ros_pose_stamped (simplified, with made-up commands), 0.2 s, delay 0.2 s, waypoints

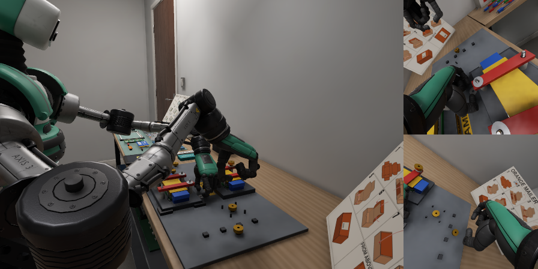R 523 -241 146, 1 -1 -100, 99 -17 1, 13, tips 17 27 106, 18 67 108, 6 44 74, -10 41 66, -21 39 59. L 516 -37 17, -11 -1 -99, -1 100 -1, 15, tips 17 -26 106, 17 -68 108, 7 -44 74, -10 -40 66, -21 -39 60. Base. Camera 213 -714 400, 40 89 -23, 91 -41 1
right_pose: {position: {x: 0.5231, y: -0.2414, z: 0.1464}, orientation: {x: 0.765, y: 0.645, z: 0.001, w: 0.007}}
right_gripper: {position: 0.0132}
right_thumb: {thumb_x: 0.0175, thumb_y: 0.0270, thumb_z: 0.1062}
right_index: {index_x: 0.0175, index_y: 0.0667, index_z: 0.1075}
right_middle: {middle_x: 0.0065, middle_y: 0.0437, middle_z: 0.0742}
right_ring: {ring_x: -0.0102, ring_y: 0.0406, ring_z: 0.0657}
right_little: {little_x: -0.0213, little_y: 0.0392, little_z: 0.0593}
left_pose: {position: {x: 0.5162, y: -0.0374, z: 0.0175}, orientation: {x: 0.002, y: -0.999, z: 0.006, w: 0.053}}
left_gripper: {position: 0.0147}
left_thumb: {thumb_x: 0.0168, thumb_y: -0.0261, thumb_z: 0.1063}
left_index: {index_x: 0.0172, index_y: -0.0677, index_z: 0.1079}
left_middle: {middle_x: 0.0066, middle_y: -0.0438, middle_z: 0.0741}
left_ring: {ring_x: -0.0100, ring_y: -0.0398, ring_z: 0.0661}
left_little: {little_x: -0.0214, little_y: -0.0393, little_z: 0.0599}
base: {forward: 0.0000, left: 0.0000, turn_left: 0.000}

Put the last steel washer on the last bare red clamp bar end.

right_pose: {position: {x: 0.5233, y: -0.2411, z: 0.1462}, orientation: {x: 0.764, y: 0.645, z: -0.001, w: 0.006}}
right_gripper: {position: 0.0122}
right_thumb: {thumb_x: 0.0175, thumb_y: 0.0268, thumb_z: 0.1062}
right_index: {index_x: 0.0173, index_y: 0.0672, index_z: 0.1084}
right_middle: {middle_x: 0.0065, middle_y: 0.0438, middle_z: 0.0737}
right_ring: {ring_x: -0.0103, ring_y: 0.0407, ring_z: 0.0650}
right_little: {little_x: -0.0210, little_y: 0.0391, little_z: 0.0594}
left_pose: {position: {x: 0.5157, y: -0.0365, z: 0.0071}, orientation: {x: 0.006, y: -0.999, z: 0.008, w: 0.053}}
left_gripper: {position: 0.0144}
left_thumb: {thumb_x: 0.0167, thumb_y: -0.0259, thumb_z: 0.1063}
left_index: {index_x: 0.0172, index_y: -0.0678, index_z: 0.1080}
left_middle: {middle_x: 0.0066, middle_y: -0.0439, middle_z: 0.0733}
left_ring: {ring_x: -0.0102, ring_y: -0.0404, ring_z: 0.0656}
left_little: {little_x: -0.0208, little_y: -0.0393, little_z: 0.0590}
base: {forward: -0.0001, left: -0.0005, turn_left: 0.000}
